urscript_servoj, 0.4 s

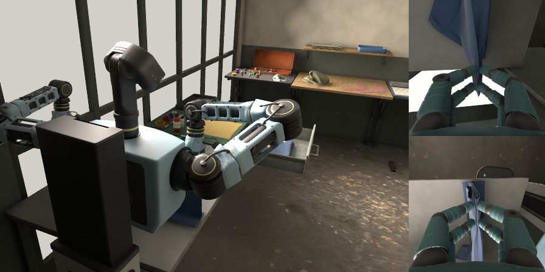R joints 118 34 -101 126 -62 82 82, 301 -66 947, -11 -1 -99, -99 -9 11, 2, tips 18 -11 128, 19 7 127, -19 9 128, -19 -10 128. L joints 85 116 -73 114 98 -106 4, 248 528 946, -12 -1 -99, -99 -9 12, 1, tips 18 11 128, 19 -6 127, -19 -9 128, -19 8 128. Torso joints 606. Base. Camera -551 -536 1512, 82 41 -40, 46 -89 3
servoj([2.0607, 0.5892, -1.7621, 2.1965, -1.0749, 1.4301, 1.4306]) # right
rq_move(250) # right
set_thumb([0.018, -0.011, 0.128]) # right
set_index([0.019, 0.007, 0.127]) # right
set_middle([-0.019, 0.009, 0.128]) # right
set_ring([-0.019, -0.010, 0.128]) # right
servoj([1.4751, 2.0328, -1.2798, 1.9890, 1.7033, -1.8564, 0.0670]) # left
rq_move(253) # left
set_thumb([0.018, 0.011, 0.128]) # left
set_index([0.019, -0.006, 0.127]) # left
set_middle([-0.019, -0.009, 0.128]) # left
set_ring([-0.019, 0.008, 0.128]) # left
set_torso([0.606])
set_base([0.000, 0.000, 0.0000])

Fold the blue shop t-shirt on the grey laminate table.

servoj([2.1135, 0.6113, -1.7055, 2.2571, -0.9932, 1.4534, 1.4802]) # right
rq_move(255) # right
set_thumb([0.018, 0.010, 0.116]) # right
set_index([0.019, -0.024, 0.105]) # right
set_middle([-0.019, -0.024, 0.105]) # right
set_ring([-0.019, 0.023, 0.105]) # right
servoj([1.3518, 2.1340, -1.1420, 2.0331, 1.7872, -1.8592, 0.0348]) # left
rq_move(255) # left
set_thumb([0.018, -0.011, 0.116]) # left
set_index([0.019, 0.024, 0.106]) # left
set_middle([-0.019, 0.024, 0.104]) # left
set_ring([-0.019, -0.025, 0.105]) # left
set_base([0.000, 0.000, -0.0001])
